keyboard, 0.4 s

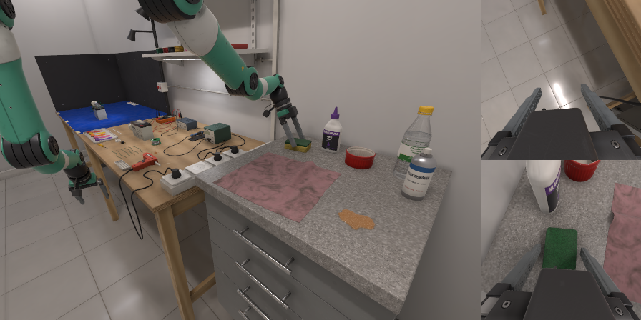R 222 331 852, 39 89 -26, -56 0 -83, 80. L -632 529 772, -15 92 35, 92 0 40, 80. Base. Camera 1236, -2 43 90, 100 4 0

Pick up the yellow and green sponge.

R> f4
